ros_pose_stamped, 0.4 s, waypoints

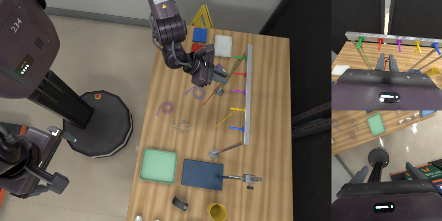R 380 -229 1364, 0 0 -100, 0 -100 0, 110. L 694 210 1191, 84 20 -50, 23 -97 0, 13. Base. Camera 615 -161 1873, -9 26 -96, 93 37 1
right_pose: {position: {x: 0.3801, y: -0.2291, z: 1.3640}, orientation: {x: -1.000, y: 0.000, z: 0.001, w: 0.001}}
right_gripper: {position: 0.1100}
left_pose: {position: {x: 0.6944, y: 0.2100, z: 1.1909}, orientation: {x: -0.861, y: -0.098, z: -0.496, w: 0.058}}
left_gripper: {position: 0.0130}
base: {forward: 0.0000, left: 0.0000, turn_left: 0.000}

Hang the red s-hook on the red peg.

right_pose: {position: {x: 0.3796, y: -0.2289, z: 1.3636}, orientation: {x: -1.000, y: 0.000, z: 0.000, w: 0.000}}
left_pose: {position: {x: 0.6948, y: 0.2360, z: 1.1909}, orientation: {x: -0.861, y: -0.098, z: -0.496, w: 0.057}}
left_gripper: {position: 0.0000}
base: {forward: -0.0001, left: -0.0003, turn_left: -0.001}
